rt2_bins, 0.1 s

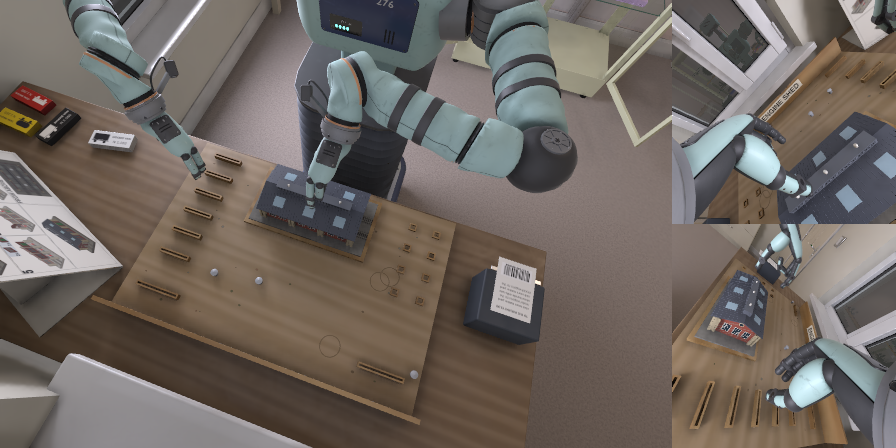R 469 -227 158, 0 0 -100, 50 87 0, 21, tips 12 23 104, 18 56 106, 4 56 105. L 441 20 169, 1 -4 -100, -100 0 -1, 40, tips 13 -3 106, 13 -75 105, 5 -37 62. Base. Camera 747 132 758, -39 -9 -92, -33 94 4

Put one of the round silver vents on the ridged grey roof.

0 128 128 128 128 128 128 187 128 128 128 128 128 128 128 128 128 140 142 128 128 128 130 152 128 127 129 128 132 129 128 128 128 128 128 128
